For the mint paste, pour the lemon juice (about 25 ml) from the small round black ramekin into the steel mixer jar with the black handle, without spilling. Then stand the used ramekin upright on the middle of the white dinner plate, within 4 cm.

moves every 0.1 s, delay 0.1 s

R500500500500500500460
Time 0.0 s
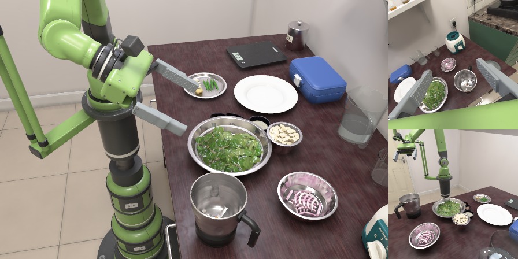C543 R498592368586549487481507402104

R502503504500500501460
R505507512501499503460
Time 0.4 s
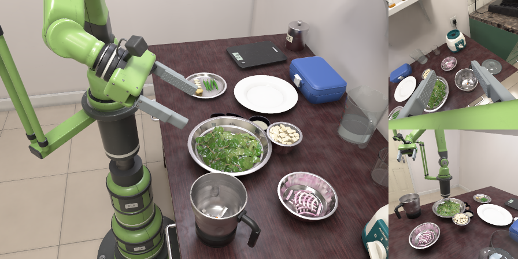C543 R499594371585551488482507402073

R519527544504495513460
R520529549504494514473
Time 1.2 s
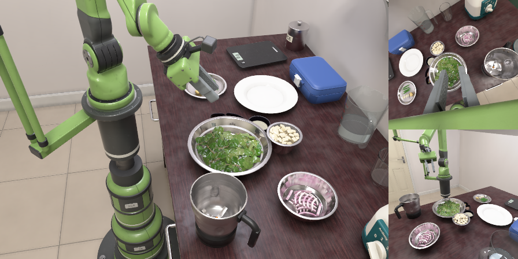C543 R515616407560580505498508400024

R522531547496490511500
R522531546495491509500
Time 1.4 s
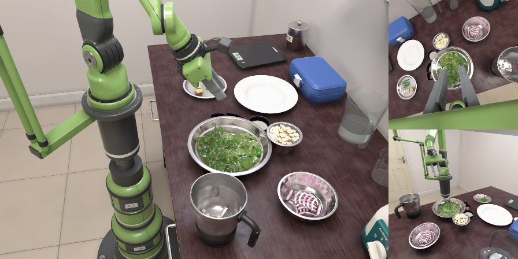C543 R519622416553585508505506400024

R521531545494492507500
R521532545494493505500
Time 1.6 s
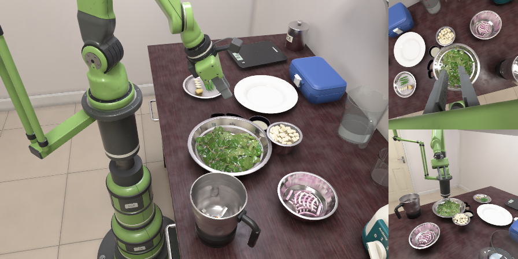C543 R523628425547588507510502401024

R518528538494495503500
R513520527496497501500
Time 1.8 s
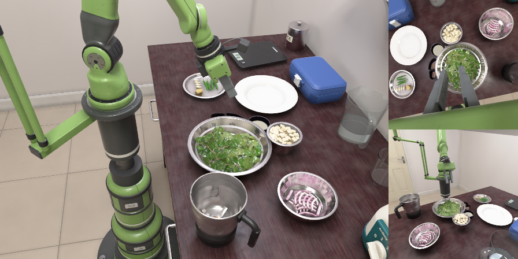C543 R527635434544590505515498401024

R510513519497499500500
R508510516498499499500
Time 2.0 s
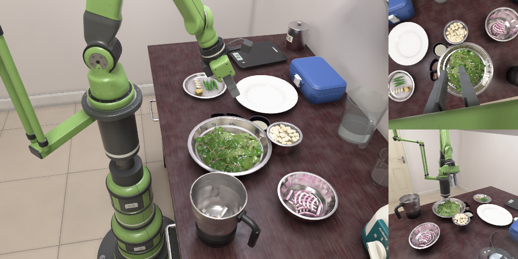C543 R529638438544590503516495401024

R507511515498499500500
R508512515497499500500
